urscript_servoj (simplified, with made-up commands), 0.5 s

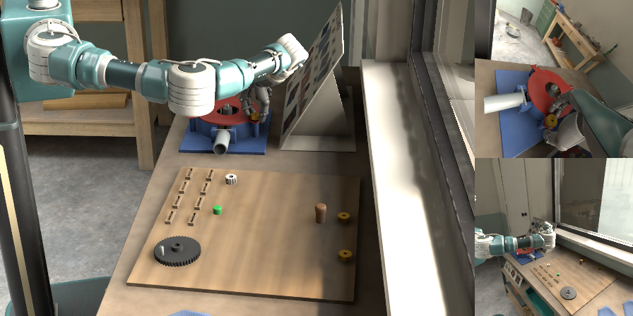R joints 85 38 -89 77 124 -79 -79, 542 -79 74, -2 2 -100, -41 91 2, 33, tips 15 23 124, 24 71 126, 6 71 125, -10 41 66, -22 39 59. Torso joints 610. Base. Camera 152 -1812 906, 17 86 -47, 98 -21 -3
servoj([1.4856, 0.6565, -1.5566, 1.3477, 2.1684, -1.3739, -1.3810])
rq_move(167)
set_thumb([0.015, 0.023, 0.124])
set_index([0.024, 0.071, 0.126])
set_middle([0.006, 0.071, 0.125])
set_ring([-0.010, 0.041, 0.066])
set_little([-0.022, 0.039, 0.059])
set_torso([0.610])
set_base([0.000, 0.000, 0.0000])

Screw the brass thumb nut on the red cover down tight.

servoj([1.5049, 0.4278, -1.5870, 1.0830, 2.1318, -1.7971, -1.9850])
rq_move(203)
set_thumb([0.015, 0.030, 0.124])
set_index([0.024, 0.062, 0.125])
set_middle([0.006, 0.065, 0.125])
set_little([-0.021, 0.039, 0.059])
set_torso([0.614])
set_base([0.000, 0.000, 0.0001])
